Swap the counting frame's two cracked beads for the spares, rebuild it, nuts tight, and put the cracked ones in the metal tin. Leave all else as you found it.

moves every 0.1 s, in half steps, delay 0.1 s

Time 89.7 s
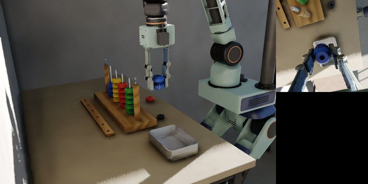C520 R511570460500600501591500541039e560483532

R535598435e463528460
R523602455
R511582477
R505556491
R502528500
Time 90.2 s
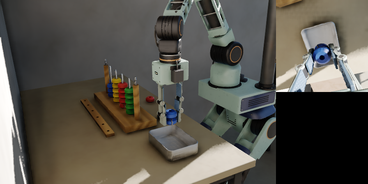C520 R518596447500600501591500541039e551491520

hold
R498498502
hold
hold
hold
R505510487
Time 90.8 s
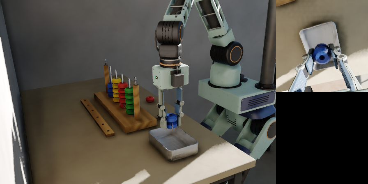C520 R518597448500600500591500541039e551491520

R509524477
R512542468
R514550466
R511554477
R507548487
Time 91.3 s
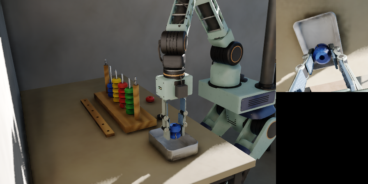C520 R521606441500600501591500541039e547496512

R502534496
R500522500500500500512
R500510500
hold
R500500500
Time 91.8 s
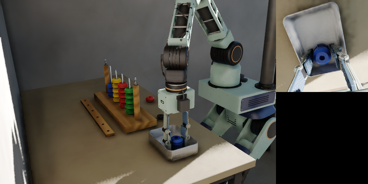C520 R522613440500600500591500541052e546498510

R500498502
R500488500
R500478500
R500474500
R500476500
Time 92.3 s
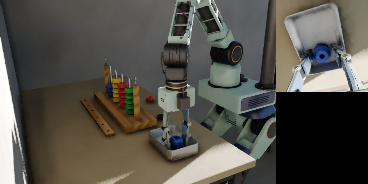C520 R522610440500600500591500541052e547497512

R500486500
hold
hold
R500500500500500500483
hold
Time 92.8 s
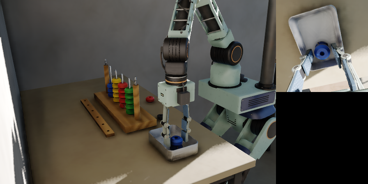C520 R521607440500600500591500541049e547496512

hold
hold
hold
R500500500500500500492
hold
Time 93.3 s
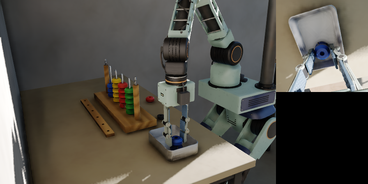C520 R521607440500600500591500541040e547496512

hold
R500478500
R500452500
R500424502
R497406506
